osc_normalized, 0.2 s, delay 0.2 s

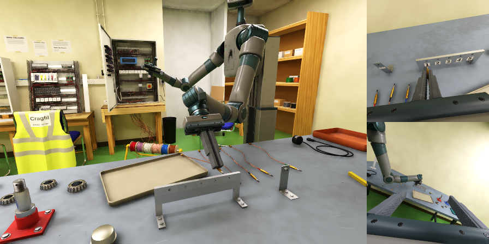R 636 -72 392, -12 99 -10, 94 15 32, 128. L 429 765 82, -14 71 -69, 98 19 0, 7. Camera 582 1255 327, -11 -97 -23, -99 11 -2

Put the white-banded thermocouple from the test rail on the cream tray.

[0.000, 0.000, 0.000, 0.000, 0.000, 0.000, -1.00, 0.123, 0.000, 0.061, 0.001, 0.001, -0.108, 1.00]
